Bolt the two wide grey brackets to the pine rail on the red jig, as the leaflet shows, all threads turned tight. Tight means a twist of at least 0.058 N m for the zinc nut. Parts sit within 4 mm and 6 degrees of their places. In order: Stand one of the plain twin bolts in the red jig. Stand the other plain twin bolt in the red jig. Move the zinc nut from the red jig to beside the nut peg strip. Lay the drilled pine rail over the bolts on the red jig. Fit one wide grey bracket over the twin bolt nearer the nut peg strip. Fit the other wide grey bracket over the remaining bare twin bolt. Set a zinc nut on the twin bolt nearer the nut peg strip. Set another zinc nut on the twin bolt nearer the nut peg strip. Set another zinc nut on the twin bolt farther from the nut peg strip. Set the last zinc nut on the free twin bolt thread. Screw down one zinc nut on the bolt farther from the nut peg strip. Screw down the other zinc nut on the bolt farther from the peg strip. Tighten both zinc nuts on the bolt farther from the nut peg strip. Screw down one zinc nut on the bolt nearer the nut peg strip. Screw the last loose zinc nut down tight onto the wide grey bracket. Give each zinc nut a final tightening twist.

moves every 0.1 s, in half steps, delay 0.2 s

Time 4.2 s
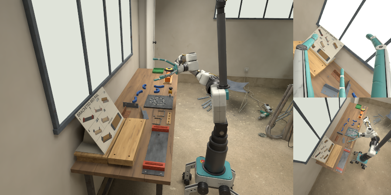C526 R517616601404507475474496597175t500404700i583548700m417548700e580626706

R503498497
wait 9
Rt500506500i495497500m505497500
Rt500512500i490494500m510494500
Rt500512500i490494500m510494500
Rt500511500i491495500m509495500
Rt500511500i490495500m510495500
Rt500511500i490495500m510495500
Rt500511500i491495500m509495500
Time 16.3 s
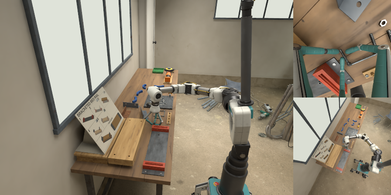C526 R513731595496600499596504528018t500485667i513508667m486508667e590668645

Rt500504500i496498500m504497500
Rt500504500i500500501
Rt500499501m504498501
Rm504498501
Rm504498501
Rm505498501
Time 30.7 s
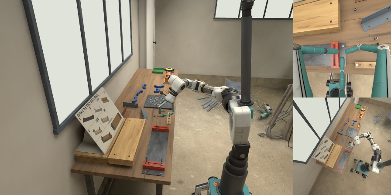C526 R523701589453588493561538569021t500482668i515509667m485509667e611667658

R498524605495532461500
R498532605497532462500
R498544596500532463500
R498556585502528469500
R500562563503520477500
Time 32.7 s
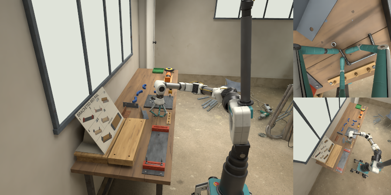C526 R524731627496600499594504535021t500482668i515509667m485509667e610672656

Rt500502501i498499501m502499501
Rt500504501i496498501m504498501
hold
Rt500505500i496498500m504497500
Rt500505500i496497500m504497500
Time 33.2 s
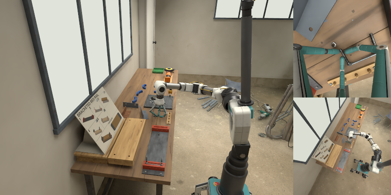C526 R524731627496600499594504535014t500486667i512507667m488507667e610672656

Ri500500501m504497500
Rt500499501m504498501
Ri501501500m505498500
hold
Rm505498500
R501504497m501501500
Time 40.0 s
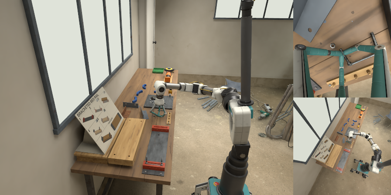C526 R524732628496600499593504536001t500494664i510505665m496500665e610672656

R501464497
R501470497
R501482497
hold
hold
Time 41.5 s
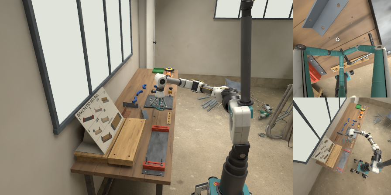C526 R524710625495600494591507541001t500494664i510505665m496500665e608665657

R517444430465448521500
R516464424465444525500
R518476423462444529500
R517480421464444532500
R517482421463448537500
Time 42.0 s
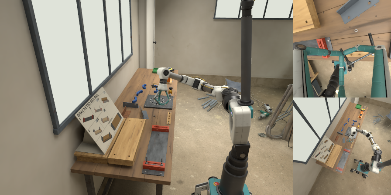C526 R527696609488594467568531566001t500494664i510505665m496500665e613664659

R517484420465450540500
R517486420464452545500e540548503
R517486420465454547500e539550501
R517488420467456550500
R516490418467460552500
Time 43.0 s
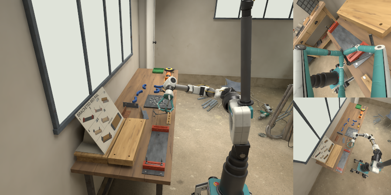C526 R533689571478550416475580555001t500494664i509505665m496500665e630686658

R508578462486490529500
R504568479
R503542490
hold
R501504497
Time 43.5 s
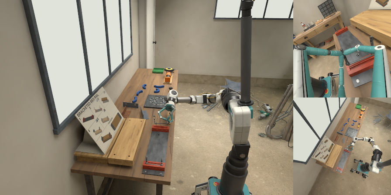C526 R535701561476533409451577541001t500494664i509506665m495500665e635699653

hold
hold
R501504497503498503500
R503510497509498505500i482488488
R501512497507498501500
R499510498503498497500
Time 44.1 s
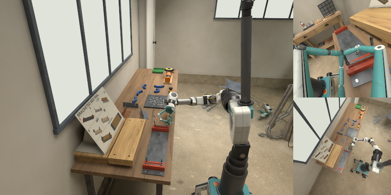C526 R535705561476534409450576541001t500494664i509506665m495500665e636700652

R499510498
R499510498
R499508498
R497504499501500502500
R497504497502500504500
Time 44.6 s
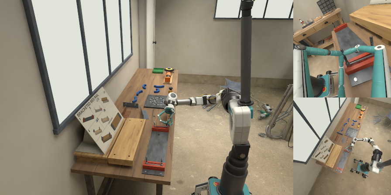C526 R535708561478536409450576542001t500494664i509506665m495500665e635700652

R499504498502500506500
R501506497504502509500
R504510498502502510500i482488489
R504512500502500510500
R505510502
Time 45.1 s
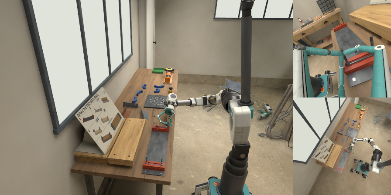C526 R534709561476536410447573543001t500494664i509505665m495499665e636701652

R504508509m519494488
R502506516i482489488
R503504523
R503502523m520496488
hold
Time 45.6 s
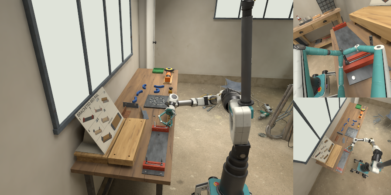C526 R535710563475536410445571544002t500493664i509504665m495498665e638701652

R500500504
hold
hold
R501498497500500500500
Ri482488487
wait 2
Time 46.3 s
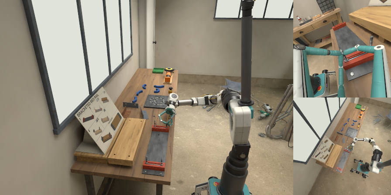C526 R536710565475536410446572544002t500493664i509505666m495498665e639700653

R501498497
hold
Rm520497489
Rt500513491i483487487
Rt500511492i483488488m517496490
Rt500504496i491494495m509500496
Rt500498499i499500500m499502501
Rt500497499i501500500m498503501
Rt500497499i501501500m497504501
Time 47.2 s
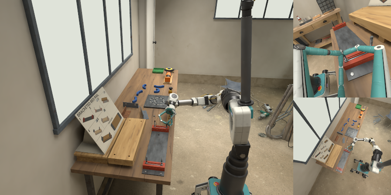C526 R536710565475536410445572544003t500492664i509505666m495498665e639700652

Rt500497500i502501500m497504501
Rt500497500i503501500m497504500
Rt500497502i504502501m492508501
Rt500497503m493509501
R502494506i501500501m493509502
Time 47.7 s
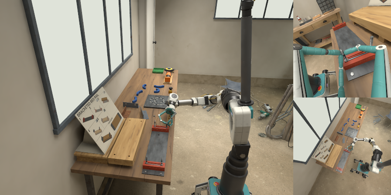C526 R536710565475536410446572544010t500487664i511507666m491501666e639700652

R501486517499500503500m497507502
R501478530t500500501m499506502
R506472534m501501501
R507474527m503497500
Rm503496499
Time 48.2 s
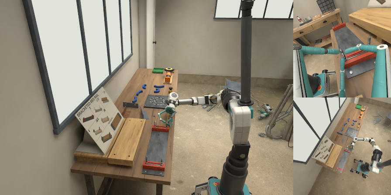C526 R536708568474535410445571543021t500484667i514507667m484512668e640698654

hold
hold
R502494499
R503476501
R502454506
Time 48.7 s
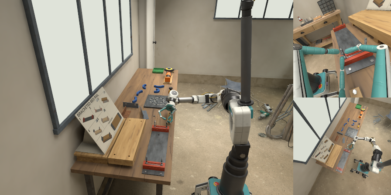C526 R536706571474535410445571543018t500484667i514507667m487508667e641697654

R502430506
R503420503
R502426499
R501440497
R501462497
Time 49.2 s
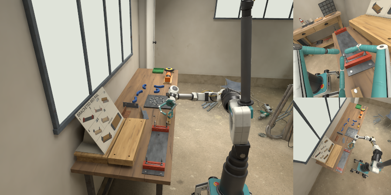C526 R536693573474535410445571544018t500484667i514507667m487508667e639692657

hold
hold
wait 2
Rt500497504i502502504m498501504
Rt500480519i516510519m484509519
Rt500451531i541524531m458524531
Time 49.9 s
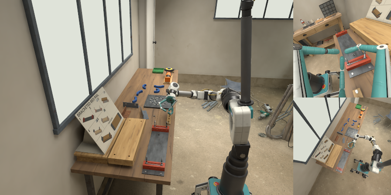C526 R536688573474535410445571543018t500484667i514507667m487508667e638691657

Rt500433526i553531527m447531527
Rt500444512i546526513m454527513
hold
Rt500489499i515508499m485508499
Rm492504499
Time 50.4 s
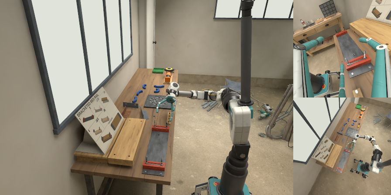C526 R536688573474535410445571543149t500415701i569540701m431540701e638691657

Ri505503499
R501496497t500506500i494497500m506497500
R501494497t500511500i490494500m510494500
R501492497t500511500i490495500m509495500
Rt500511499i491495499m509495499
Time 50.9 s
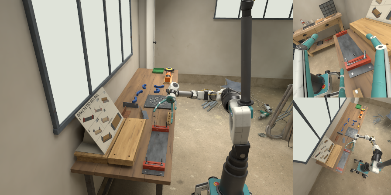C526 R536688573474535410445571543175t500405700i582547700m418547700e638691657

Rt500511500i491495500m509495500
Rt500512500i491495500m509495500
Rt500513500i490494500m510494500
Rt500512500i491494500m509495500
Rt500512500i491494500m509495500
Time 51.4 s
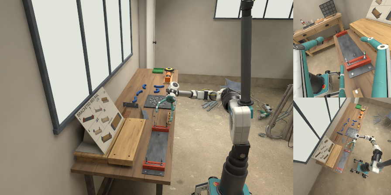C526 R536687573474535410445571543138t500425700i565538700m434538700e637691657

R502498495502498499500t500512500i490494500m510494500
R500500489501498497500t500512500i490495500m510494500
R498500484500498496500t500512500i490495500m510494500
R497504477501496493500t500512500i490494500m510494500
R495504472503496490500t500512500i490494500m510494500e471500497
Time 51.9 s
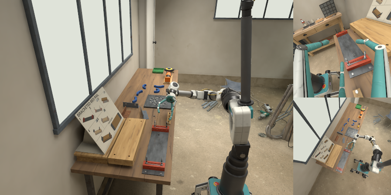C526 R536688572475535410445572543097t500447699i549528700m451528700e636691657

R494506464504494488500t500512500i490494500m510494500e464498496
R491506456503494486500t500512500i489494500m511494500e456498492
R492506449505492485500t500512500i489494500m511494500e448498489
R492508443508490482500t500512500i489494500m511494500e438496486
R492510438511490480500t500512500i489494500m511494500e432490487
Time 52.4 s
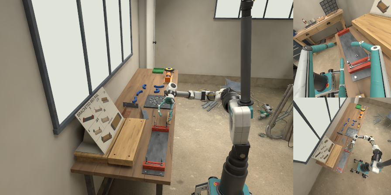C526 R535689566481538410449575542064t500464700i535520700m465520700e630691656

R490510435513490479500t500505500i489494500m511494500e427484485
R492512434518490480500t500505500i495497500m505497500e423476482
R494512433522490480500t500502500i496497500m505497500e418468480
R495512435527492480500t500507499i494496498m506496498e415460479
R495514440530492479500t500501500i498499500m502499500e415450477
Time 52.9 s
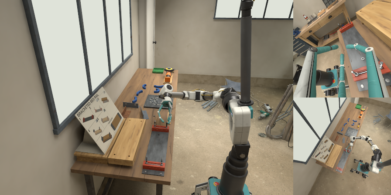C526 R534693552496549413458578546030t500479700i519511700m481511700e610687651

R494514444535494479500t500499500e417440476
R495516450538496482500e420432473
R492518460541500485500e426424472
R491518473545504488500e432418472
R489516485547506489500e438414471
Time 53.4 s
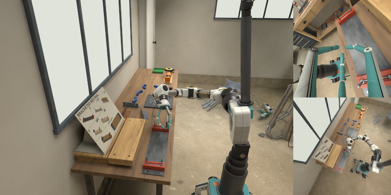C526 R534698541508566425466572560025t500481699i516510700m483510700e595677647

R487514495549508493500e444410469
R483510505550512495500e450406467
R480506515549514497500e459406469
R479502524546516501500e468408470
R478500531545516503500e474414469
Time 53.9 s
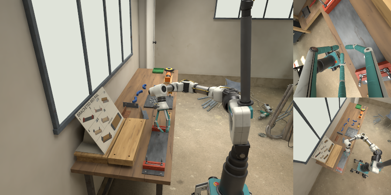C526 R531703540511587452474549583026t500480699i516510700m483510700e581658640

R478494535541516505500e482418471
R478490537539516506500e487426473
R480488536533516506500e493434477
R482486535529516508500e497444482
R484486530524514505500e498454484
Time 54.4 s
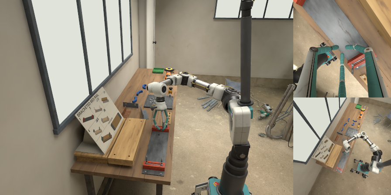C526 R525704550505599484486517598026t500480699i516510700m483510700e575636632

R488486524519510505500e498462486
R492490516514506503500
R496492510510504503500
hold
hold
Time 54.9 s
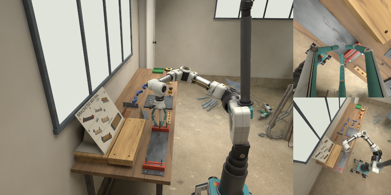C526 R521702557501600499494501600026t500480699i516510700m483510700e575628629

hold
R503522497500504500500
R505546496498508501500
R505566496500512500500
R504570498501512502500
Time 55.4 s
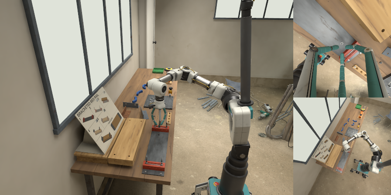C526 R521703558500600500496500600026t500480699i516510700m483510700e574629629

R503566497501510502500
R503560497499508503500
R504548498
R504534498500504500500
R504518498
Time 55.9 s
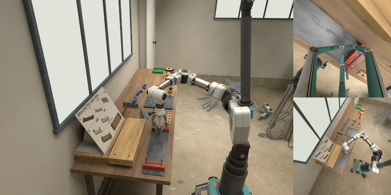C526 R521718558499600500504500600026t500480699i516510700m483510700e573636630

hold
hold
Rt500503500i497498500m503498500
Rt500505500i495497500m504497500
hold
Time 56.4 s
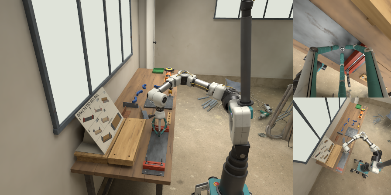C526 R522722558500600500505500600025t500480699i517510700m483510700e573637629

Rt500505500i495497500m504497500
R501500497t500505500i495497500m504498500
Rt500505500m504498500
Rt500505500i495497500m504498500
Rt500504499i494497498m506497498
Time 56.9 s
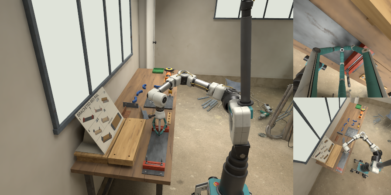C526 R522722558500600500505500600011t500489700i510506700m489506700e573637629

Rt500512495i484491493m516491493
Rt500519491i475485487m525485487
R501500497t500521491i473484486m527484486
Rt500517493i475485487m525486488
Rt500516493
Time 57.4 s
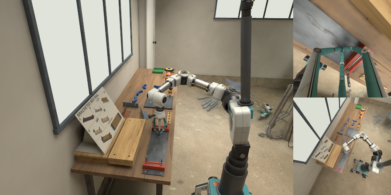C526 R522721558499600500505500600001t500494697i506503698m493504698e573637629

Ri477486488m524487488
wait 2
R502494499
R502482499e505486502
R501454497
R502426499
R502400506500498500500
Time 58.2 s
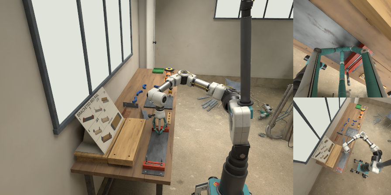C526 R522720558500600500505500600001t500494697i506503698m493504698e573636629

R505392522
R509404555500496500500
R515428585500494500500
R518462612502492499500
R518486622502492499500e571512568
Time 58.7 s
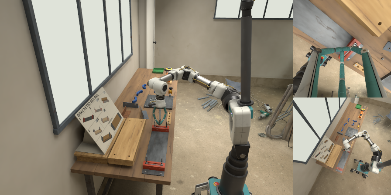C526 R522700563499600500503500600001t500494697i506503698m493504698e577628632

R519510624502492499500e572520565
R518530618502492499500e570526560
R516556602502492499500e560536551
R514582581e544542538
R509598555500496500500
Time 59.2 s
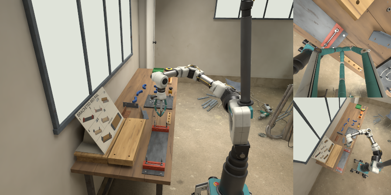C526 R526702592500600500496500600001t500494697i506503698m493504698e595631648

R507598532
R505580513500498500500
R503560503
R501532497
R501514497
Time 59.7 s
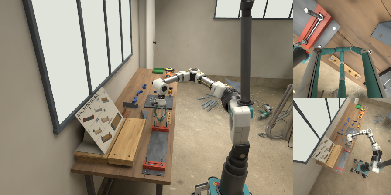C526 R527721600500600500494500600001t500494697i506503698m493504698e599640652

hold
hold
R501498497
hold
hold
hold
